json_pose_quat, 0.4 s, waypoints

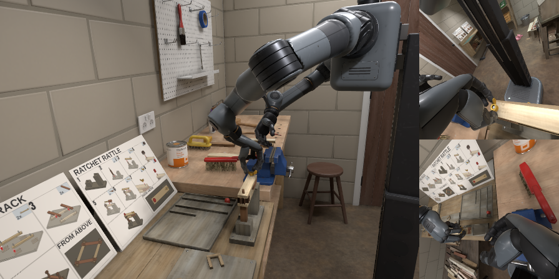R 365 31 209, -60 74 -29, 64 23 -73, 23, tips 17 27 123, 25 67 125, 6 67 124, -14 67 121. L 355 231 145, 1 1 -100, 61 79 1, 20, tips 17 -28 123, 25 -65 125, 6 -65 124, -13 -40 67. Base. Camera -35 1103 538, 52 -81 -28, -85 -53 -5
{"right": {"position": [0.365, 0.031, 0.209], "rotation": [0.594, -0.620, -0.512, -0.007], "gripper": 0.023, "thumb": [0.017, 0.027, 0.123], "index": [0.025, 0.067, 0.125], "middle": [0.006, 0.067, 0.124], "ring": [-0.014, 0.067, 0.121]}, "left": {"position": [0.355, 0.231, 0.145], "rotation": [0.003, 0.323, 0.946, 0.006], "gripper": 0.020, "thumb": [0.017, -0.028, 0.123], "index": [0.025, -0.065, 0.125], "middle": [0.006, -0.065, 0.124], "ring": [-0.013, -0.040, 0.067]}, "base": [0.000, 0.000, 0.000]}

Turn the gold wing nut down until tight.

{"right": {"rotation": [0.593, -0.621, -0.512, -0.009], "thumb": [0.017, 0.028, 0.123], "ring": [-0.015, 0.068, 0.121]}, "left": {"position": [0.352, 0.231, 0.146], "rotation": [-0.005, 0.701, 0.713, 0.011], "gripper": 0.018, "thumb": [0.017, -0.029, 0.124], "middle": [0.006, -0.064, 0.125], "ring": [-0.013, -0.040, 0.066]}, "base": [0.000, 0.000, 0.001]}
